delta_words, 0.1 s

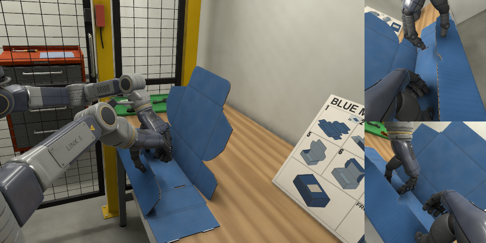R -66 407 628, 16 97 17, 68 -23 69, 47, tips 14 20 124, 21 81 125, 4 81 125, -12 82 122, -27 83 109. L -76 455 768, 1 100 0, -74 1 67, 29, tips 14 -26 123, 21 -70 124, 4 -69 125, -13 -72 122, -27 -74 109. Base. Camera 1321, 2 40 91, 100 -6 0

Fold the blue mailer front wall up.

R left 28 up 13 near 12 tipaway 0 close 5t500504500i500499500m500500500r500501500l500500500 L left 1 down 14 tipleft 1 close 15t502494499i500502500m500499501r500501500l500501500 B500500500
